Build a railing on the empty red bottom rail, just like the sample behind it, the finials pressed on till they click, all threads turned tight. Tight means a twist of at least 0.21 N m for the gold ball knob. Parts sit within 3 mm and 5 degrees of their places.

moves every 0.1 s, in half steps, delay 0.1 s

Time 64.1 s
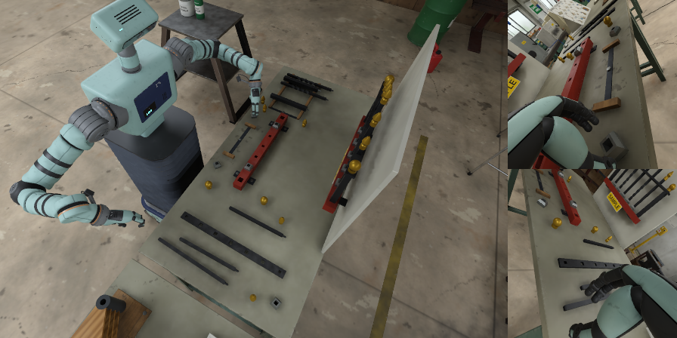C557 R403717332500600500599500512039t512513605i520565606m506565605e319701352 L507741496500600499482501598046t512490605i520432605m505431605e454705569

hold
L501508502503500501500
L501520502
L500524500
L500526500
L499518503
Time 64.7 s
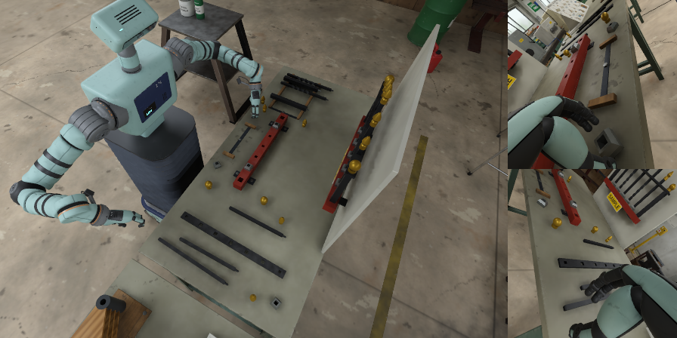C557 R403717332500600500599500512039t512513605i520565606m506565605e319701352 L508746496500600500482500598046t512490605i520432605m505431605e454708568

L498510501
hold
hold
hold
Lt500494500i500505500m500505500
hold
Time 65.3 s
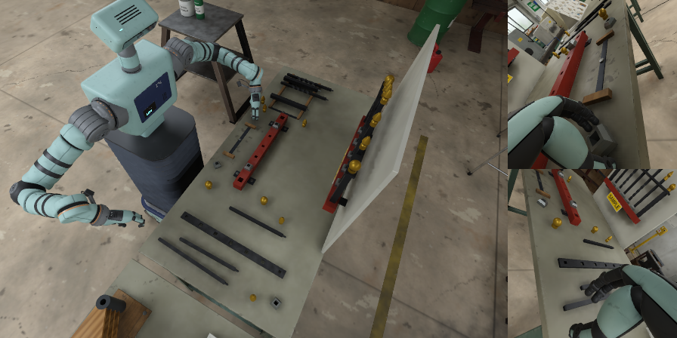C557 R403717332500600500599500512039t512513605i520565606m506565605e319701352 L508749496500600500482500598045t512490605i520432605m505431605e453709568

Li500505500m500505500
Lt500496500i500504500m500505500
Lt500496500i500504500m500504500
Lt500496500i500504500m500504500
Lt500496500i500504500m500504500
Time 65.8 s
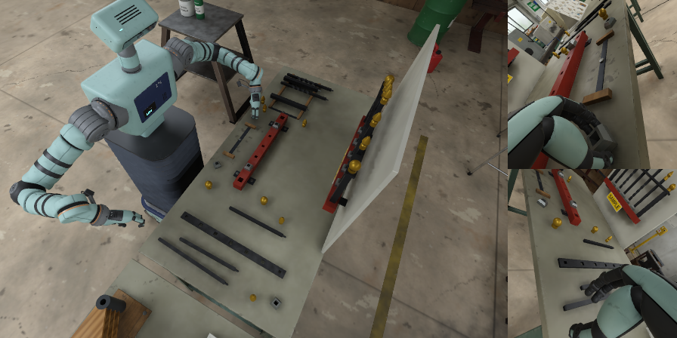C557 R403717332500600500599500512039t512513605i520565606m506565605e319701352 L508748496500600500482500598029t513482605i520440605m505440605e453709568

Lt500495500i500504500m500504500
Lt500498499i499500500m500501500
Lt501492498i499502499m500502499
Lt501487497i499505499m500505498
Lt501487497i499506499m500506498
Lt501487497i499507499m500507498
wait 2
L498490501
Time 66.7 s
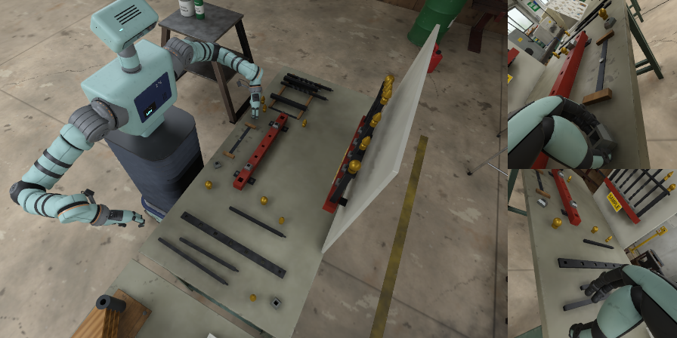C557 R403717332500600500599500512039t512513605i520565606m506565605e319701352 L508749496500600500482500598025t513479604i520441605m505441605e453709568

L498480501
L501468493500498500500
L506458481500492500500
L511458462500484500500e533490489
L517462443500476500500e544498476
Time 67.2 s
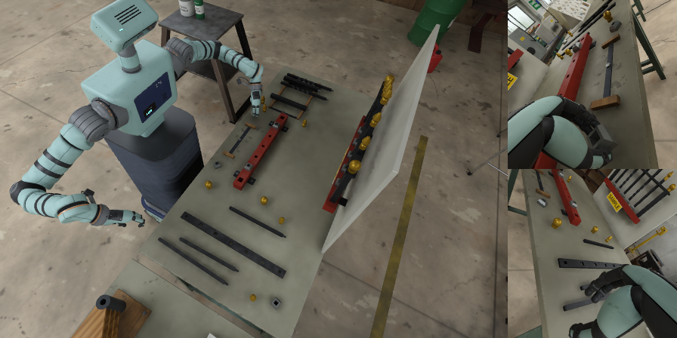C557 R403717332500600500599500512039t512513605i520565606m506565605e319701352 L509743494500600501479499598025t513480604i520441605m506442605e456705568

L523466429500470500500e554500466
L523470421498466501500e560504456
L525470420497464499500e562508446
L524470419499464498500e562508439
L522470420499464498500e560508431
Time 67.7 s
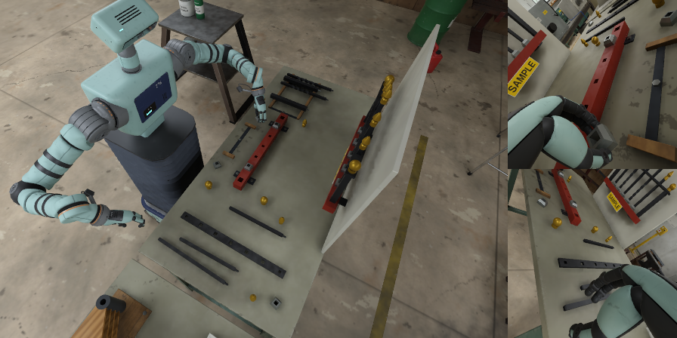C557 R403717332500600500599500512039t512513605i520565606m506565605e319701352 L515735474499600501452499588025t513480604i520441605m506442605e471706558

L521474421499464498500e557510424
L513482423499466498500e547514420
L507492425499466498500
L499504430497464499500
L493512438497466499500
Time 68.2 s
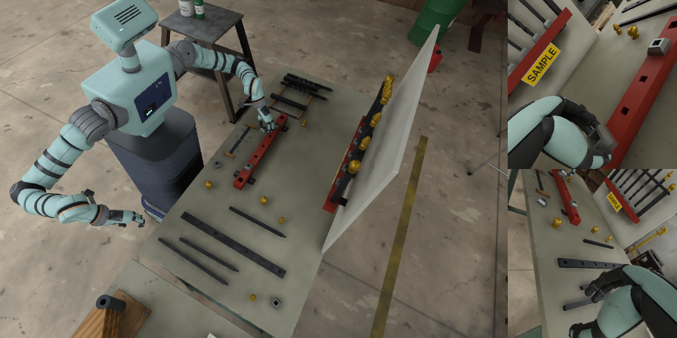C557 R403717331500600500599500512039t512513605i520565606m506565605e319701352 L520730452499600501426499567025t513480604i520441605m506442605e486708537

L491518450499472498500
L493522463500480500500
L495520478500488500500
L496514493
L498506501t500487497
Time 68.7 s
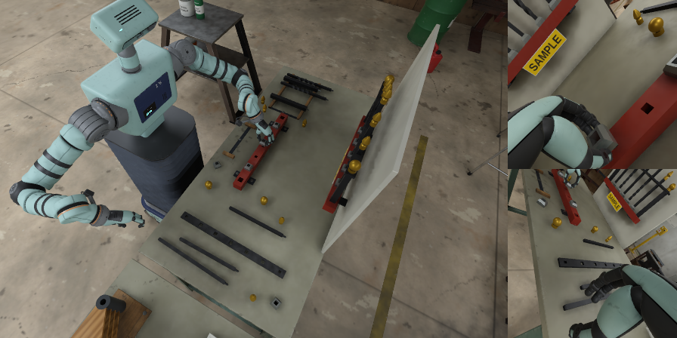C557 R403717331500600500599500512039t512513605i520565606m506565605e319701352 L519735440499600500412499548025t513480604i520441605m506442605e488714522

hold
hold
L498504501497500499500
L498510501495500498500
L499512503
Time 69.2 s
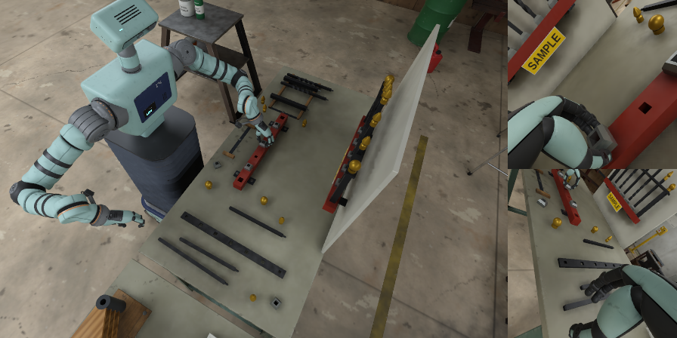C557 R403717331500600500599500512039t512513605i520565606m506565605e319701352 L519737439500600500412500548025t512480604i520442605m506442605e488715522

L500508504
L499502503
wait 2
L499498503t500493499i500503499m500503499
Lt501500500i500500501m500501500
Lt500501500i500499500m500499500
Lt500501500i500498500m500498500
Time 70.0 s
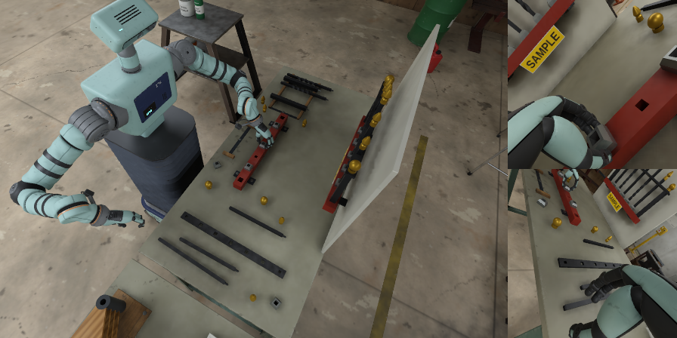C557 R403717331500600500599500512039t512513605i520565606m506565605e319701352 L519740439500600498412501548028t512481605i520440606m506440605e486716523

Lt500502500m500498500
Lt500503500i500497500m500497500
Lt500505500i500496500m500496500
hold
hold
Li500499500
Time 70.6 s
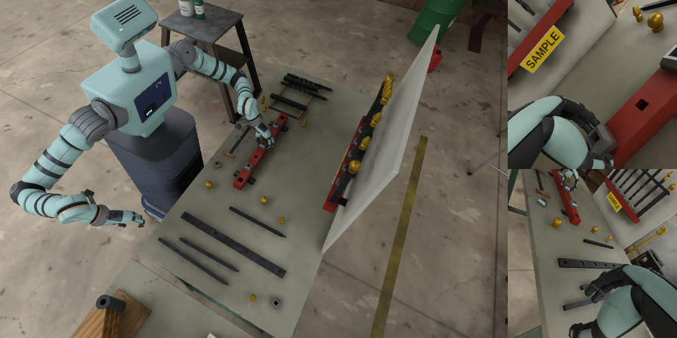C557 R403717331500600500599500512039t512513605i520565606m506565605e319701352 L519740439500600498412501548039t512486605i520435605m506435605e486716523

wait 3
L496486502t501504500i500496500m500496500
L493472499500502500500
L479460495500508500500
L461454487500514500500t500501500
L436458478500522500500
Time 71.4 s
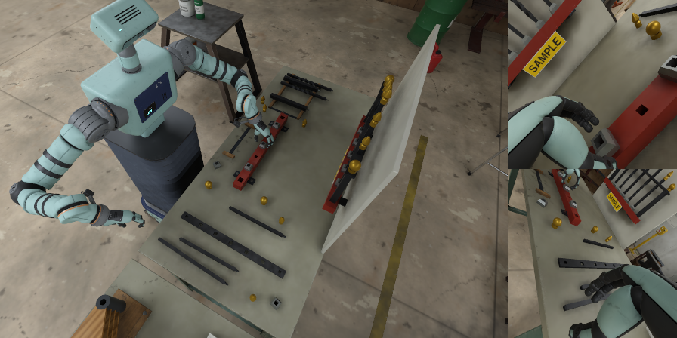C557 R403717331500600500599500512039t512513605i520565606m506565605e319701352 L517735439500600498414501550045t513490605i520432606m506432605e488714522

L416468471500530500500
L407478466503534501500
L404488466503534501500
L405502463501530502500
L407516462501526502500
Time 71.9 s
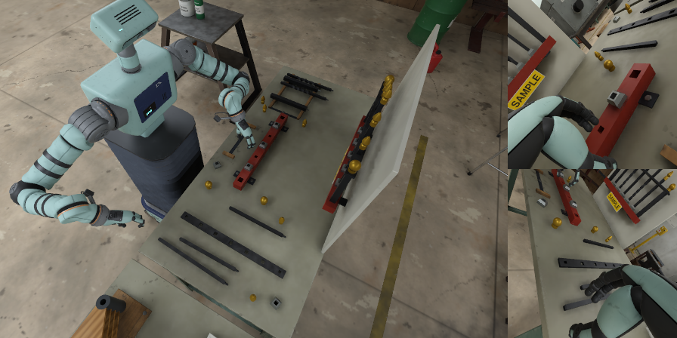C557 R403717331500600500599500512039t512513605i520565606m506565605e319701352 L495728430501600499430501572046t513490605i520431605m506431605e490713515

L408528461501524502500
L414534463500522500500e472540456
L426538469498518501500
L442540477498512501500
L463532486500508500500
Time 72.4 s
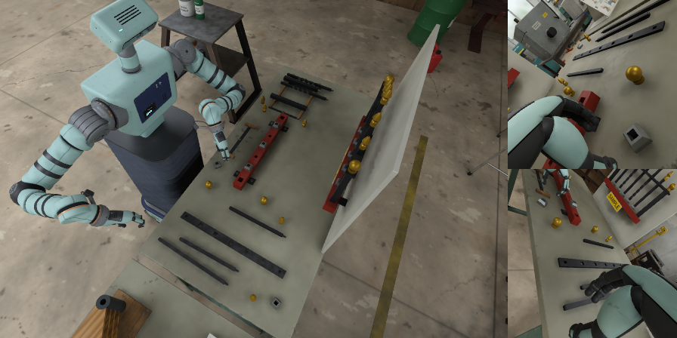C557 R403717331500600500599500512039t512513605i520565606m506565605e319701352 L471736419500600500447500585046t513490605i520431605m506431605e484722503

L483520493
L493508499498502501500
hold
hold
L501498502
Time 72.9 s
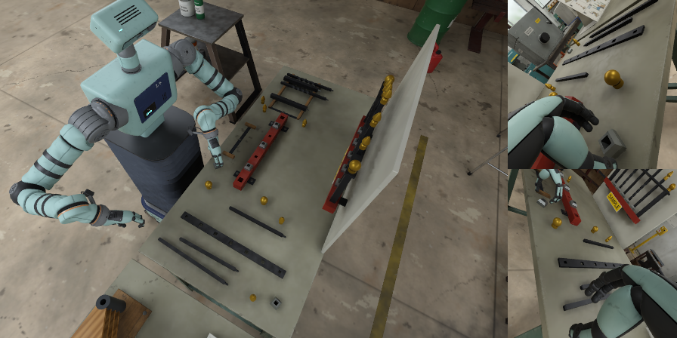C557 R403717331500600500599500512039t512513605i520565606m506565605e319701352 L466741417500600500451500587046t513490605i520431605m506431605e481725502

hold
hold
L500506500501504502500
L502514499501506502500
L502522499500506500500
L502528499
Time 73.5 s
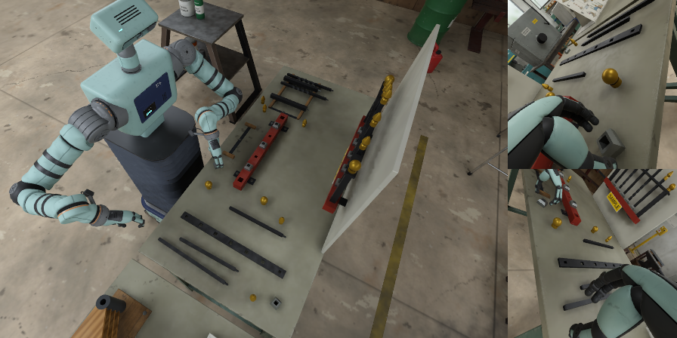C557 R403717331500600500599500512039t512513605i520565606m506565605e319701352 L466743417499600500453500588046t513490605i520431605m506431605e481725503

L501522502
L499512503
L499504503
hold
hold
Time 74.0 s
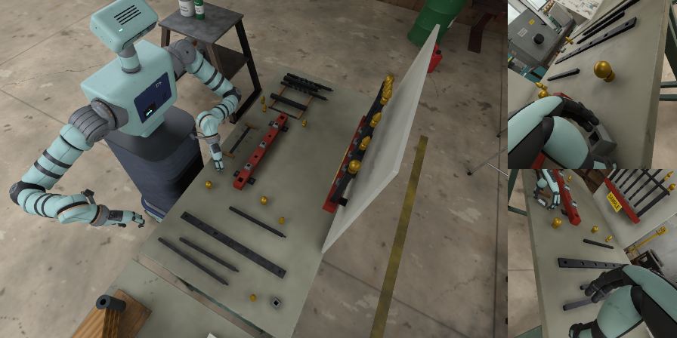C557 R403717331500600500599500512039t512513605i520565606m506565605e319701352 L466749416500600500454500589046t513490605i520431605m506431605e480726504

Lt500497500i500503500m500503500
Lt500495500i500505500m500505500
Lt500495500i500505500m500505500
Lt500495500i500505500m500505500
Lt500496500i500505500m500505500
Lt500496500i500506500m500505500
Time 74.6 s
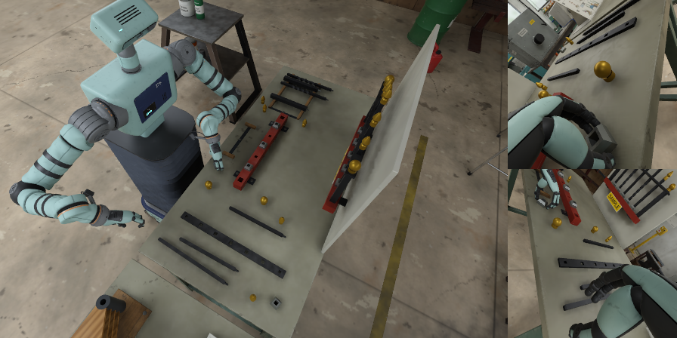C557 R403717331500600500599500512039t512513605i520565606m506565605e319701352 L466749416500600500454500589034t513484605i520438606m506438605e480726504

Lt500496500i500506500m500505500
Lt500495500i500506500m500505500
Lt500499500i500502500m500501500
Lt500494499i499503499m500502499
Lt501488497i499505498m499504498
Lt501485496i499507498m499506498
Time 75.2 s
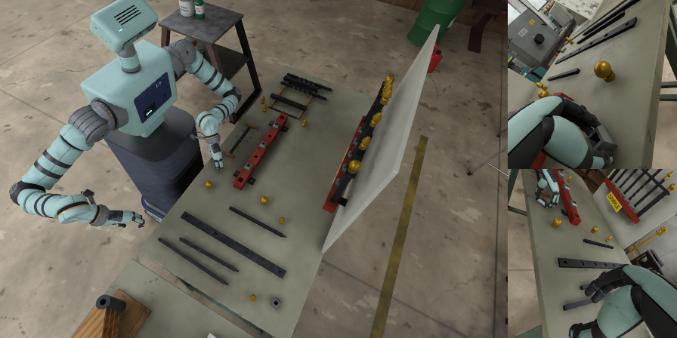C557 R403717331500600500599500512039t512513605i520565606m506565605e319701352 L466749416500600500454500589027t513482605i520443606m506442605e480726504

hold
Lt501486497i499509498m500507498
hold
hold
L499490503
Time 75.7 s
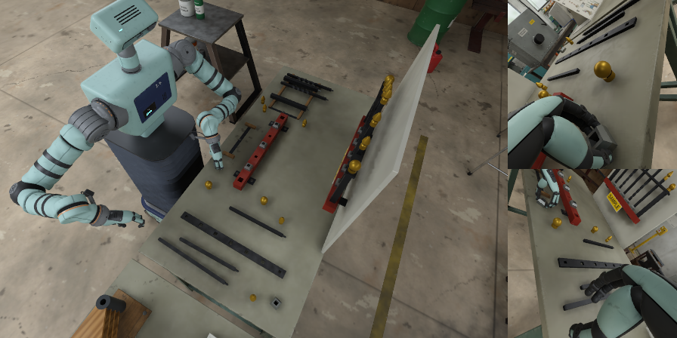C557 R403717331500600500599500512039t512513605i520565606m506565605e319701352 L466749416500600500454500589025t513481605i520443605m505443605e480726504

L500480504
L507466510500498500500
L517456518500492500500
L533452532500484500500
L549452544500476500500
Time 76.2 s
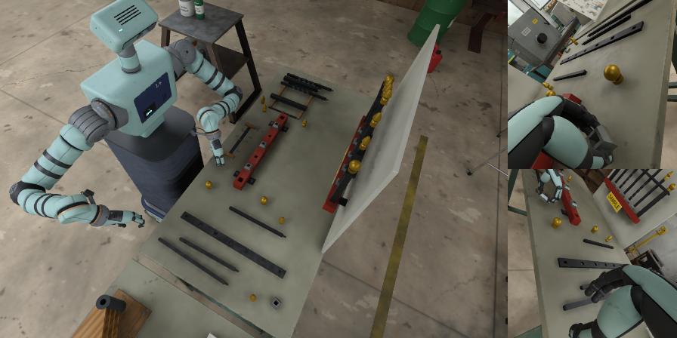C557 R403717331500600500599500512039t512513605i520565606m506565605e319701352 L468743418500600500451500587025t513481605i520444605m505443605e482724504

L562454555502470499500
L570458562502466499500
L573464563500468500500
L576470561500470500500
L581482556502474499500
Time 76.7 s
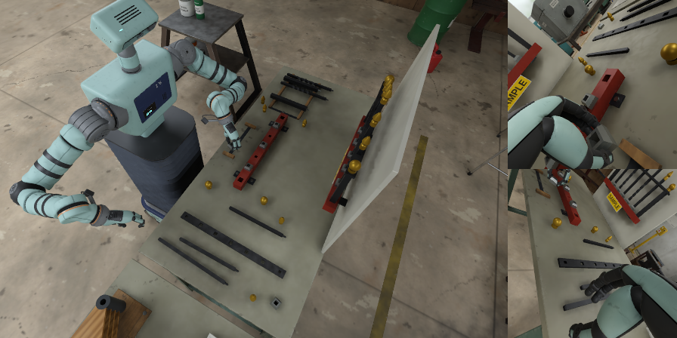C557 R403717331500600500599500512039t512513605i520565606m506565605e319701352 L485731432499600500430500571025t513481605i520444605m505443605e487717515

L585494552502478499500
L588502550500482500500
L590508549499484498500
L589510547501486497500
L585512543501486497500e491498525
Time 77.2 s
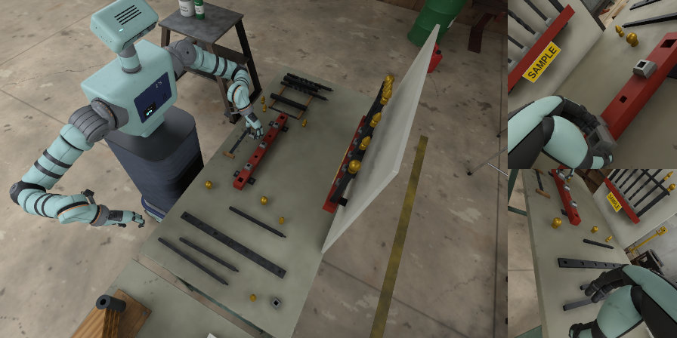C557 R403717331500600500599500512039t512513605i520565606m506565605e319701352 L509731446499600500417499556025t513481605i520444605m505443605e487711530

L572516536499488498500e491504516
L554520528500492500500e491506512
L530518518
L511514508501498497500
hold
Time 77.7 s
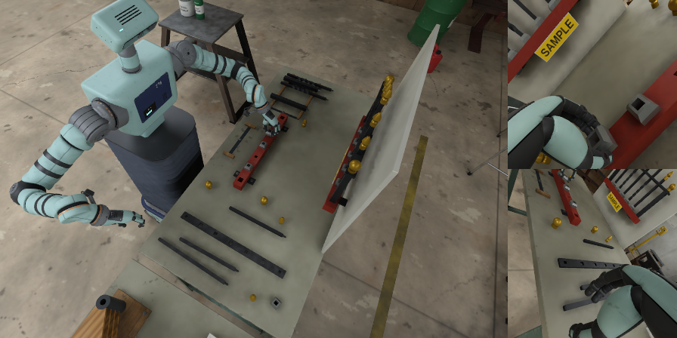C557 R403717331500600500599500512039t512513605i520565606m506565605e319701352 L527736455499600500412499548025t513481605i520444605m505443605e485711535

hold
hold
L498498501
hold
L498504501498498501500
L500512500
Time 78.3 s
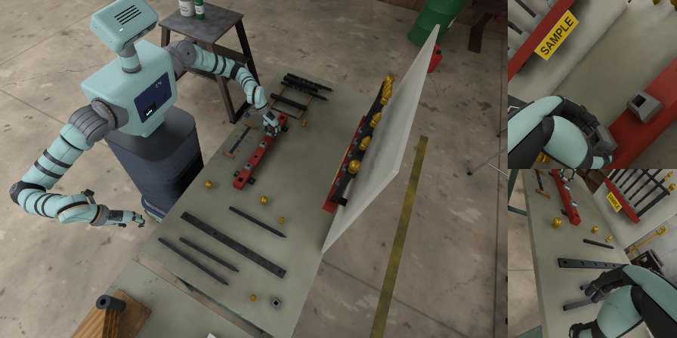C557 R403717331500600500599500512039t512513605i520565606m506565605e319701352 L527737455500600501412500548025t513481605i520444605m505443605e485712534

L500512500
L498508501499500498500
L499504503
hold
hold
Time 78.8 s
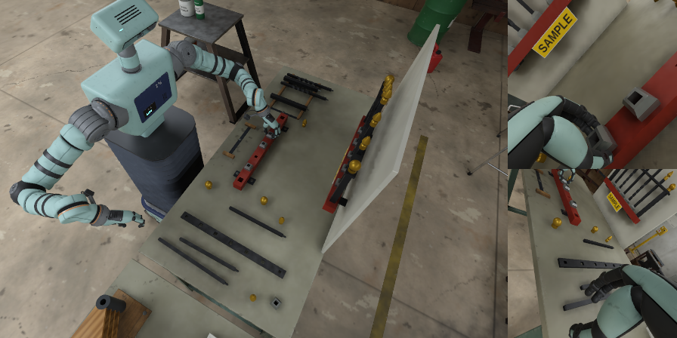C557 R403717331500600500599500512039t512513605i520565606m506565605e319701352 L527740454500600500412500547025t513481605i520444605m505443605e483714534

Lt500492499i500504499m500503499
Lt500501500i500501500m500501500
Li500499500m500499500
Lt500501500i500498500m500498500
Lt500501500i500497500m500497500
Lt500502500i500497500m500497500
Lt500505500i500493500m500493500
Lt500504500m500495500
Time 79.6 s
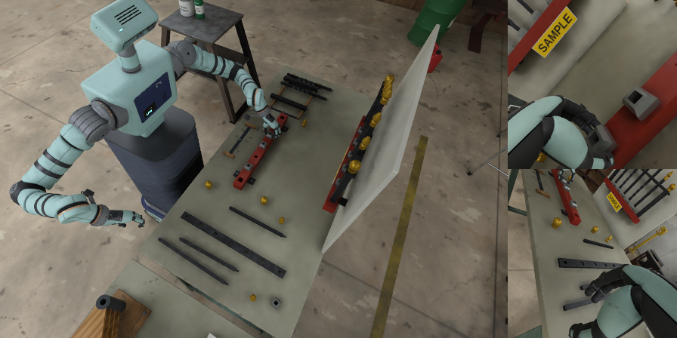C557 R403717331500600500599500512039t512513605i520565606m506565605e319701352 L527740455500600500412500547032t513484605i520440606m506439605e483714535

Lt500502500i500496500
hold
Lt500499500
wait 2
R499498494500504500500t500497500i500504500m500504500 L499486503
R499500485500510500500 L498470505
R498502471500516500500 L494454519500504500500
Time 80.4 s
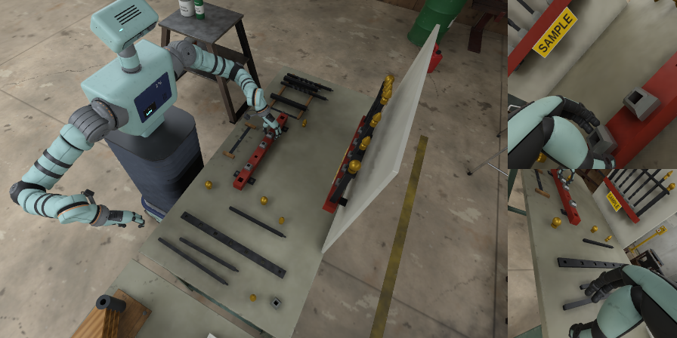C557 R403717331500600500599500511041t512513605i520566606m506566605e319701352 L528739455500600500412500547039t513486605i520435606m506435605e484713535

R499504460500524500500 L492442536500510500500
R498504451500530500500 L490440558500514500500
R498506446497532499500 L488444575500518500500
R499506444497532499500e512508493 L488446586501522502500
R499504444498532501500e516508491 L486450592501524502500e457452580
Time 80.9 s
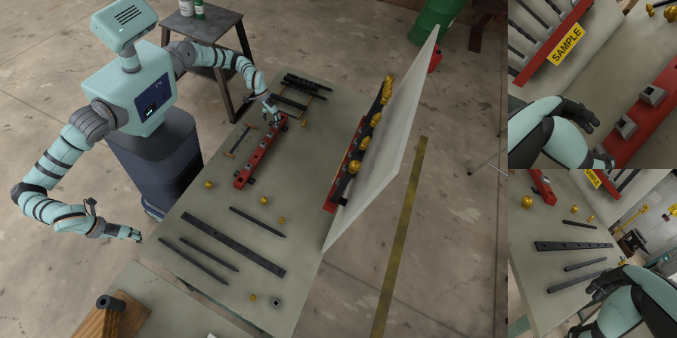C557 R403719319500600501599500487046t512511605i520569606m506569605e320701351 L526725466501600499417501556039t513486605i520435606m506435605e483703547

R499506444498532501500 L481456590501524502500e445462575
R499506444497532499500 L473466589501524502500e437472568
R498506446497530499500 L462480589500526500500e426490561
R499504453498528501500 L455492588500526500500e418508554
R500500466498520501500 L448500589503526501500e415518541
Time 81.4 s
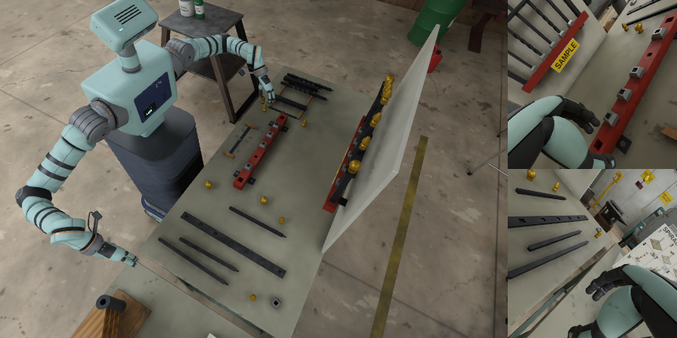C557 R403722303500600501591500459046t512510605i520569606m506569605e324702348 L519715490501600499432501573039t513486605i520435606m506435605e466695567

R500500479497512499500 L448504589503524501500e413522533
R499498489 L450504584501522502500e419518526
R496496497500502500500 L454504575501522502500e432516517
R498496501 L466502555503516501500e453508510
L478502535504510503500
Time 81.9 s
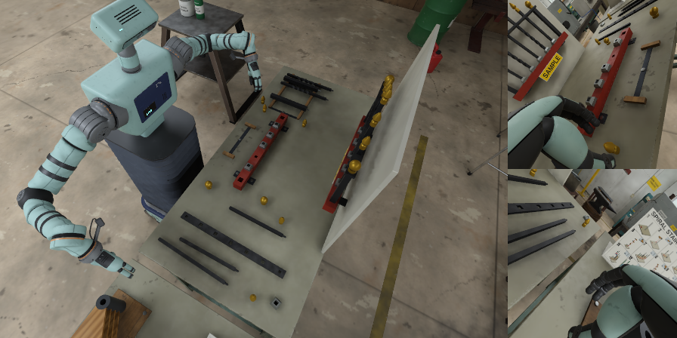C557 R403722297500600500586500449046t512510605i520569606m506569605e326702347 L506716513501600499451501587039t513486605i520435606m506435605e443701575

L489500517
hold
L501498502500500500500
hold
hold
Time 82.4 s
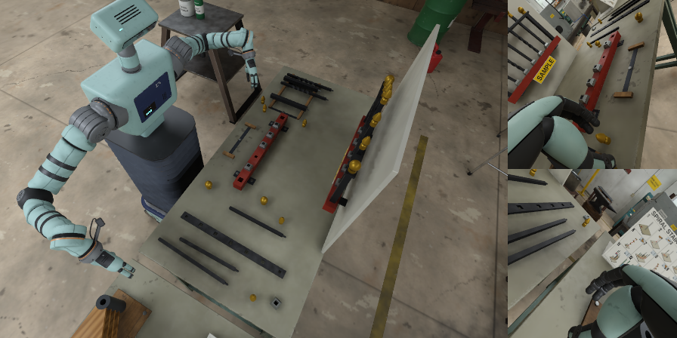C557 R403722297500600500586500449046t512510605i520569606m506569605e326702347 L503717518500600500454500589039t513486605i520435606m506435605e439701576

B500500501
B503499508
B508498522
B513497538
B517496550
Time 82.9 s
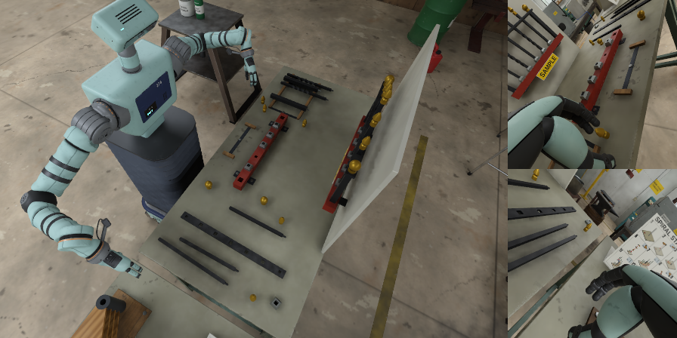C557 R412722297500600500589500454046t512510605i520569606m506569605e331702344 L501717522500600500450500587039t513486605i520435606m506435605e437701577

B520495560
B522495566
B523495568
B523495566
B520496560
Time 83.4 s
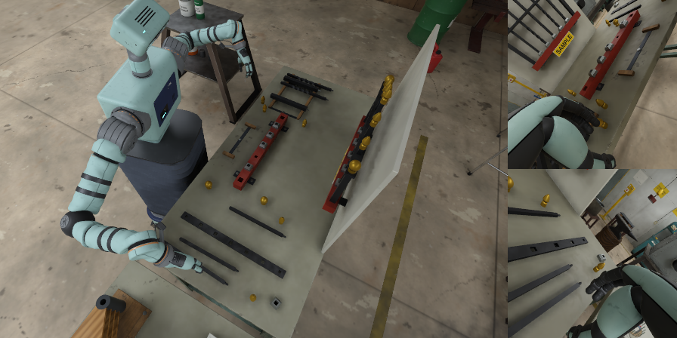C557 R465722301500600500598500478046t512510605i520569606m506569605e376702324 L492717541500600500429500571039t513486605i520435606m506435605e414702578

B517497550
B513497537
L494496503 B507498522
hold
hold
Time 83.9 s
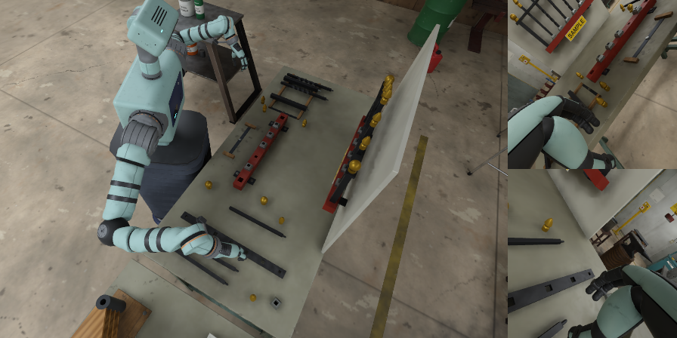C557 R488722308499600500600501490046t512510605i520569606m506569605e397702320 L487717550500600500421500562039t513486605i520435606m506435605e404701576

hold
hold
hold
hold
hold
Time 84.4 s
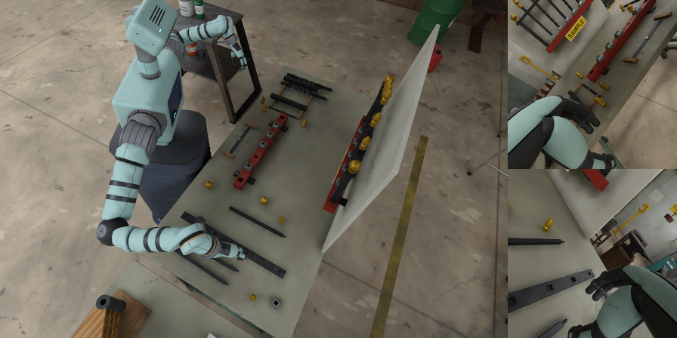C557 R488722308500600500599500490046t512510605i520569606m506569605e397702320 L486717550500600500421500562039t513486605i520435606m506435605e404701576

hold
R508500493500504500500
R521506483500510500500
R538512469500518500500
R553518454500526500500
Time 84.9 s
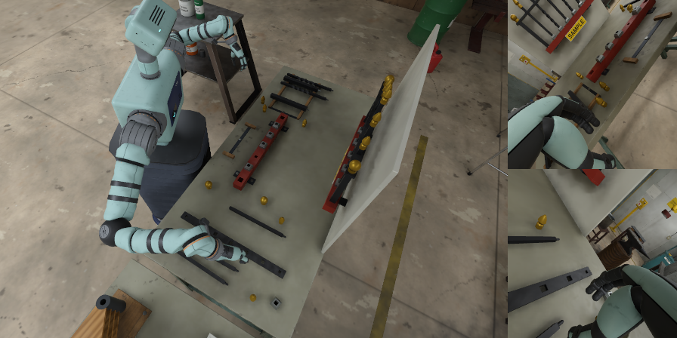C557 R491724305500600500599500485046t512510605i520569606m506569605e399702320 L486717550500600500421500562039t513486605i520435606m506435605e404701576

R565522446498532498500
R570524441498534498500e576510501
R572524441498536498500e585512506
R572524441498536498500e589508512
R572524441498536498500
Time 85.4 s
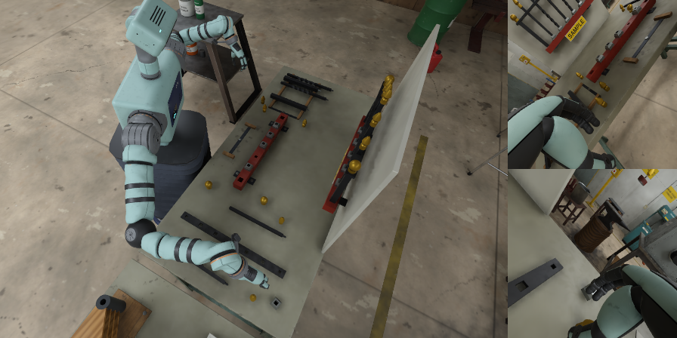C557 R510731289499600501589501455046t512510605i520569606m506569605e418703319 L486717549500600500421500562039t513486605i520435606m506435605e404701577

R570526443496534498500
R559528452496530498500
R545528461496524498500
R528524476496514498500
R513516489498506498500
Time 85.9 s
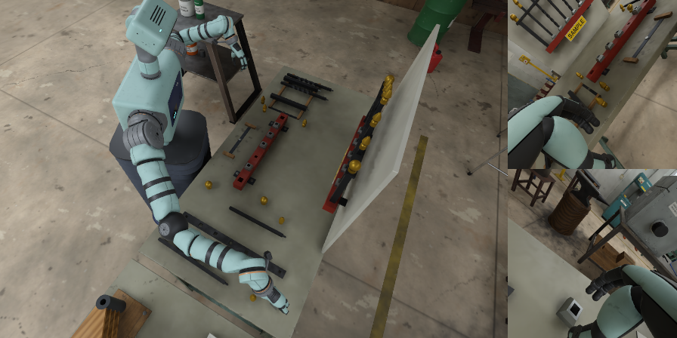C557 R526739276499600501574501433046t512510605i520569606m506569605e442702325 L487717549500600500421500562039t513486605i520435606m506435605e404701576

R504506496498504498500
hold
hold
hold
R496510502
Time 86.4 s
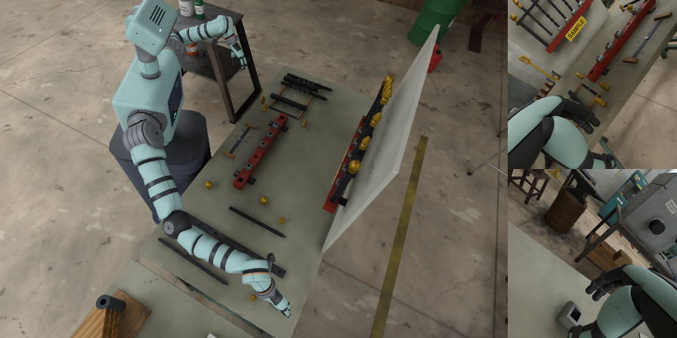C557 R527741275500600500573500431046t512510605i520569606m506569605e445701326 L486717550500600500421500562039t513486605i520435606m506435605e404701576

R496522502
R496528502
R498528502
R498518500
R498508500
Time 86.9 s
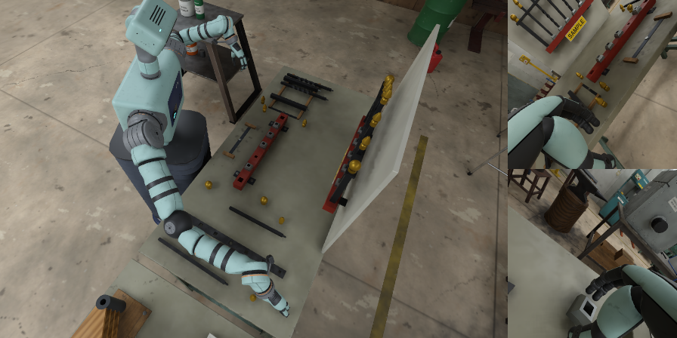C557 R527748276500600500573500431046t512510605i520569606m506569605e445704327 L486717549500600500421500562039t513486605i520435606m506435605e404701576

hold
hold
Rt500504500i500497500m500497500
Rt500506500i500495500m500495500
Ri500495500m500495500
Rt500505500i500494500m500495500
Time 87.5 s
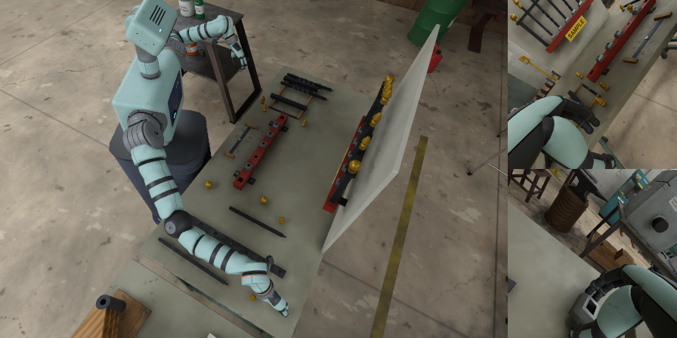C557 R527749276500600500573500431039t512514605i520565606m506565605e445704328 L486717550500600500421500562039t513486605i520435606m506435605e404701576

R498498500t500504500i500494500m500495500
Rt500504500i500494500m500495500
Rt500505500i500494500m500495500
Rt500505500i500493500m500495500
Rt500501500i500498500m500499500
